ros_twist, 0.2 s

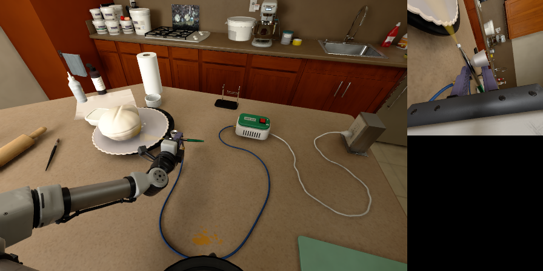R 751 93 1014, 96 -21 -16, 14 -12 98, 25. Base. Head 0 42. Camera 254 0 1477, 74 0 -67, 0 -100 0

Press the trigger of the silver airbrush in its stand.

twist: {linear: {x: -0.106, y: 0.061, z: 0.003}, angular: {x: 0.00, y: -0.02, z: -0.30}}
gripper: {position: 0.021}
cmd_vel: {linear: {x: 0.000, y: 0.000}, angular: {z: 0.00}}
head: {pan: 0.00, tilt: 0.00}
